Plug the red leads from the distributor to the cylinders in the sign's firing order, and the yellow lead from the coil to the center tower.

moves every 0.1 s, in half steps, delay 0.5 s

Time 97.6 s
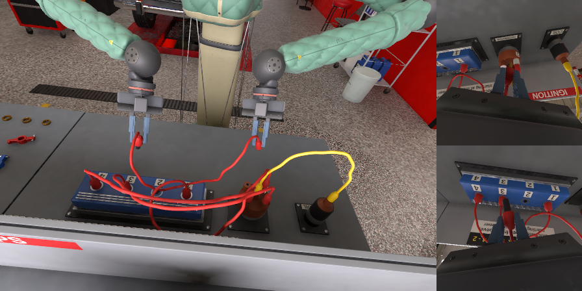C546 R460612350495581442597518517022e367547462 L541611354499582443594481471016e653530433

R499550484490508495500e538546500 L495538474491492510500
R495538491e529528499 L497532484495496504500
R499526496497500499500 L497520492
R499508498 L499508498
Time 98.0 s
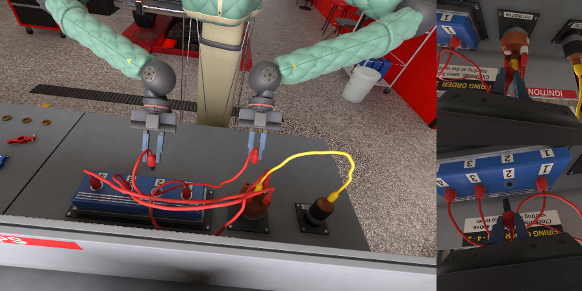C546 R469619337496571430600504499022e378560460 L536613342496572431599494489016e648537430

hold
hold
L499496503
hold
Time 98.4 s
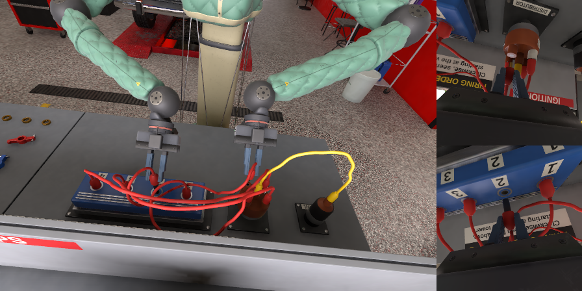C546 R470630333495566425600500494022e383567461 L536621336496568426600500494016e645542429

hold
L497496503
hold
hold
hold
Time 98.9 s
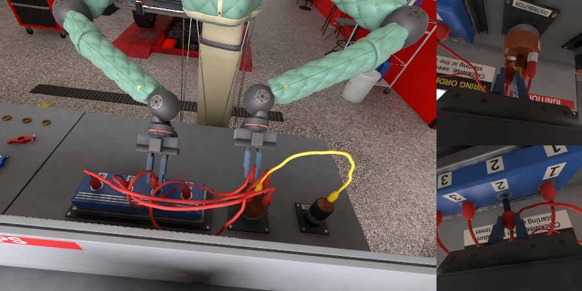C546 R470631333496566425600500494022e383567461 L536622336496568426600500494016e645542429

R499502504 L499500503498500501500
R499506504501500502500 L500506500
R499510503 L500508500
R499510503 L499508503
R497514503 L498514505
R499514503 L499516504
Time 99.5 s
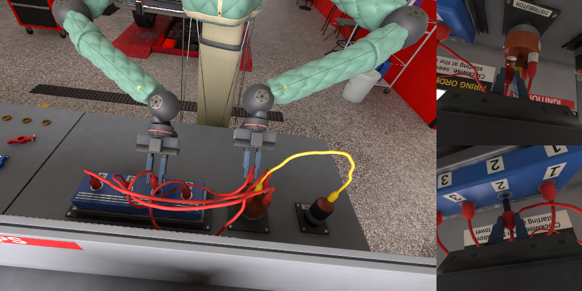C546 R470631333496566425600500494022e383568461 L535622336496568426600500494016e645542429

R499508503 L499512503
hold
R499498503
hold
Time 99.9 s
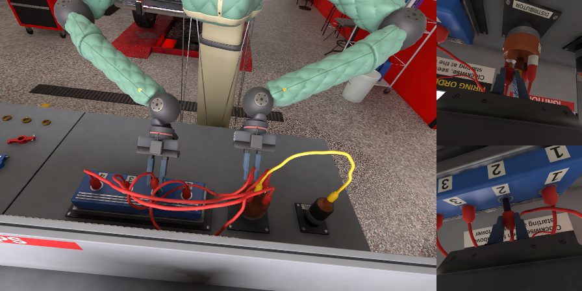C546 R470634333495566425600500494022e384569461 L535625336496567426600500494016e644544429

R499500503 L499504503
R499516503 L499512503
R499532503e521512495 L499522503
R499542503 L499530503
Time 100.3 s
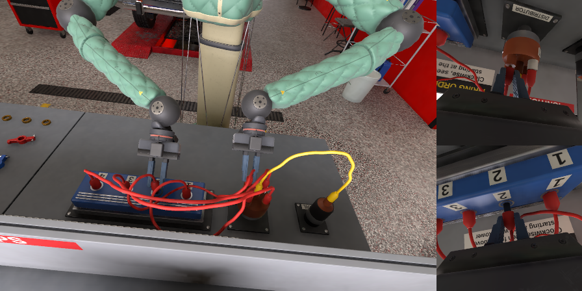C546 R470635333495566425600500494022e384570461 L535626336496567426600500494016e644545429

R499544503 L501532502e482512489
R498548501 L500534500
R498538501
R499526503 L501528502
R499516503 L501518502
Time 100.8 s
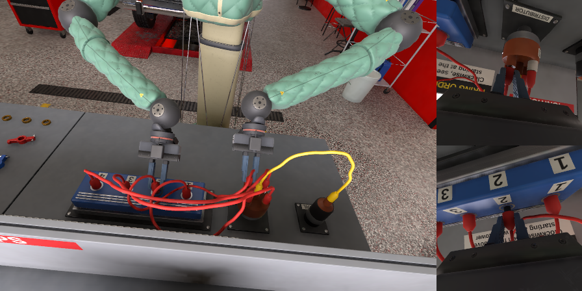C546 R470638333495565424600500494022e386571462 L535628336496566425600500494016e643546429

R499506503 L501506502
R499496503 L501496502
R499494503 L499494503
hold
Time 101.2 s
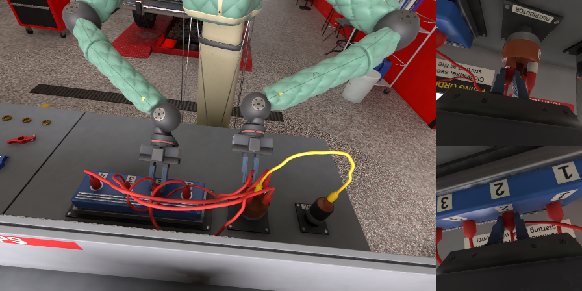C546 R470641333495564424600500494022e387573462 L535628336496564424600500495016e643546429

hold
R499494503502500499513 L499494503500500500513
hold
hold
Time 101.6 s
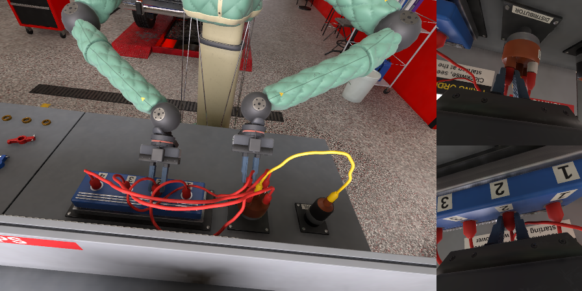C546 R470641333495566425600500494022e386573462 L535628336496567426600500494016e644545429

hold
R500490513e506494494 L500490513
R500476525e495490498 L500478525
R500464538e487492505 L500464538
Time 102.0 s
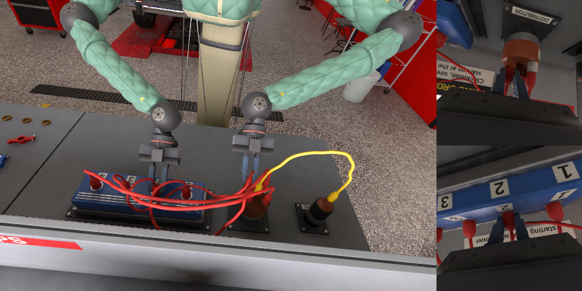C546 R470641333495566425600500494030e386573462 L536628336496567426600500494028e644545429

R500458551e480494509 L502456550
R502456563e475494513 L502456563
R502460573e470496519 L502460573
R505464583500500500540e469500521 L503464583500500500540
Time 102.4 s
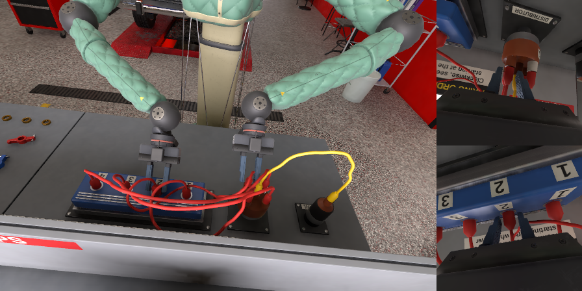C546 R470639334496567426600500494035e384571462 L536626337496567426600500494029e645544430

R505474589500500500540e470504525 L503472590500500500540
R504480585500500500540e474506524 L504480585500500500540
R503484577500500500540e480506522 L503484577500500500540
R503490564500500500534e485508518 L502488563499500498540
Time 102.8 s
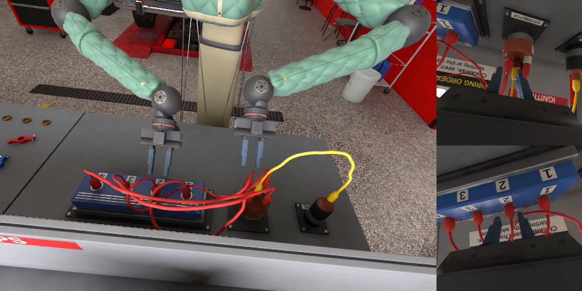C546 R470630348495567426600500494035e375569467 L536617351496567426600500494029e651540434

R504490556e490508514 L502488554500500500530
R501492540e494506508 L501492540
L500494519
hold
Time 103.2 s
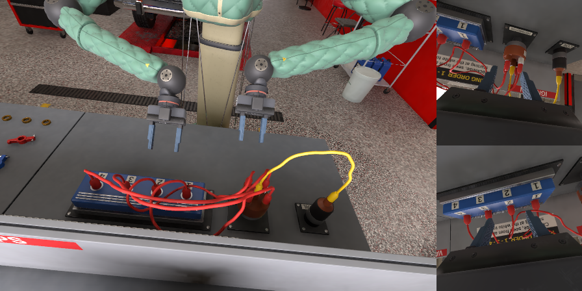C546 R471625366495567426600500494097e368570473 L538612369495567426600500494079e657539439

hold
R499498503
hold
hold
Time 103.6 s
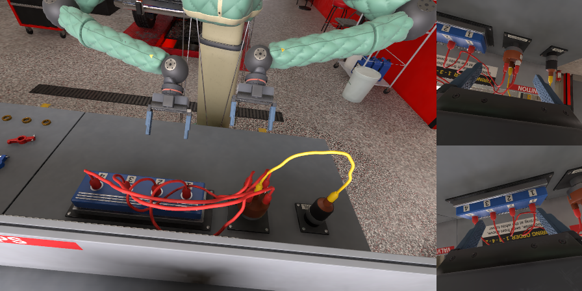C546 R472624374495566425600500494110e365571476 L538610377495567426600501494109e659539441

hold
hold
hold
hold
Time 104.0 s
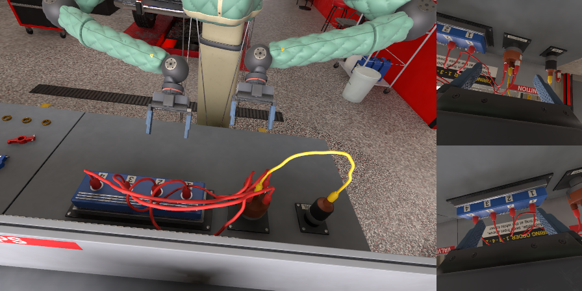C546 R472624374495567426600500494110e365571476 L538611377495567426600501494109e659539441

hold
hold
hold
hold
